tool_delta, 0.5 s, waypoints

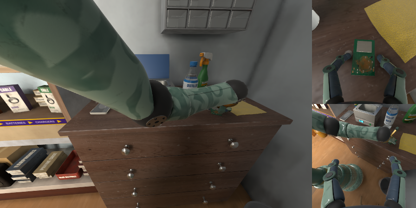R 246 -4 102, -50 64 59, 78 4 62, 83, tips 0 -50 96, 0 49 97. L 261 234 385, 26 73 63, 92 1 -39, 45, tips 0 28 96, 0 -27 96. Camera 243, 0 47 88, 100 0 0

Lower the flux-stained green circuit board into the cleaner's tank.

R500500500500500500500 L499500501500500500468t500468490i500540483
